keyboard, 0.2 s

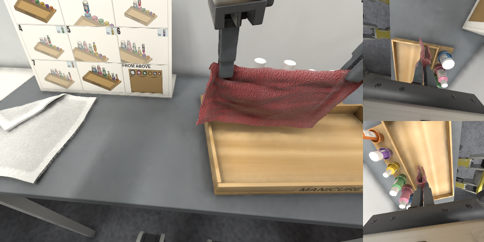R 264 128 224, -13 99 1, -5 0 -100, 5. L 69 127 234, 13 99 0, 5 0 100, 5. Base. Head 6 47. Camera 301, 0 73 68, 100 0 0

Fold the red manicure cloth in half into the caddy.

R> d28 w10 q1 x1 L> d27 w6 q1 x1
